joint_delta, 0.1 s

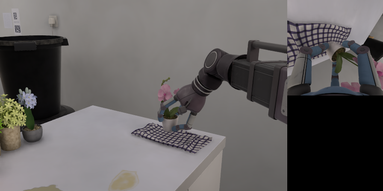R joints -3 60 60 26 -61 -29, 725 125 1042, 47 40 -79, 75 29 60, 50, tips 0 -27 147, 29 13 149, -35 20 152. Torso joints 756. Camera -77 369 1367, 94 -18 -28, -19 -98 0

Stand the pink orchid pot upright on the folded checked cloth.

R500500500500500500485t500500500i496500499m504500499 T489
